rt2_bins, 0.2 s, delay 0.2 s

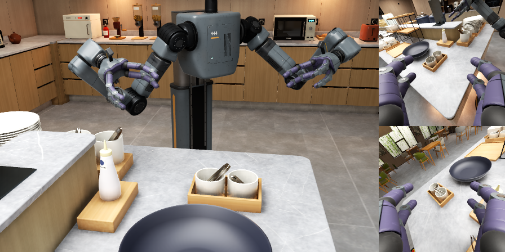R 411 -588 346, 88 24 -40, 11 -94 -32, 128, tips 22 -74 176, 22 73 176, -22 73 176, -22 -73 176. L 611 5 333, -7 -94 -34, -97 15 -21, 129, tips 22 74 176, 22 -74 176, -22 -74 176, -22 74 176. Camera 1478 -1106 666, -77 52 -36, 57 82 -2

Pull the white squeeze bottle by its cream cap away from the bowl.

0 151 124 122 145 147 85 84 128 133 128 128 122 128 128 122 128 128 134 128 114 103 115 129 132 142 82 128 124 128 128 134 128 128 134 128 128 122 128
